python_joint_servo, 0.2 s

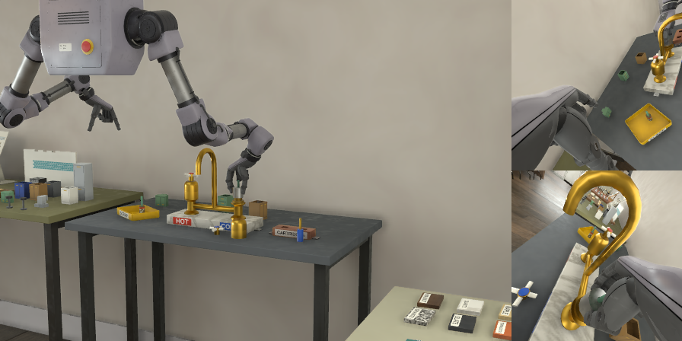R joints 8 17 84 53 -84 -78, 439 -292 145, 0 0 -100, 26 96 0, 34, tips 14 21 124, 22 69 125, 5 70 125, -12 42 56, -28 40 51. L joints -6 36 132 45 -80 -5, 414 304 358, 0 0 -100, -85 53 0, 71, tips 15 12 123, 26 -105 125, 5 -44 74, -11 -40 66, -27 -38 59. Torso joints 713. Base. Camera -1674 -1403 561, 89 44 -14, 44 -90 0
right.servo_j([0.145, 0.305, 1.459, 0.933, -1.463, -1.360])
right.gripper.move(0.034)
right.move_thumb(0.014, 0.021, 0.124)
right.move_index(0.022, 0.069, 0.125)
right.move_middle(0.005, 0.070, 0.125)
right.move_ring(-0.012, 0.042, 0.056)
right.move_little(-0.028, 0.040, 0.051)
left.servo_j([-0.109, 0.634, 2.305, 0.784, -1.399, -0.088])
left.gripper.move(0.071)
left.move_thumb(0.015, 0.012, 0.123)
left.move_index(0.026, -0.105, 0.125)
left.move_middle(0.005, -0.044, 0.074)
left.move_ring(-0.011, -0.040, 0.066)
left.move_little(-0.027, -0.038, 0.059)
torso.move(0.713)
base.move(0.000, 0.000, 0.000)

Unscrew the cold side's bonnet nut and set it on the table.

right.servo_j([0.147, 0.303, 1.459, 0.929, -1.459, -1.354])
right.gripper.move(0.035)
right.move_thumb(0.014, 0.020, 0.124)
right.move_index(0.022, 0.070, 0.125)
right.move_middle(0.005, 0.071, 0.125)
right.move_ring(-0.012, 0.041, 0.056)
right.move_little(-0.027, 0.040, 0.051)
left.servo_j([-0.108, 0.634, 2.304, 0.784, -1.399, -0.089])
left.move_thumb(0.015, 0.013, 0.123)
left.move_middle(0.005, -0.043, 0.074)
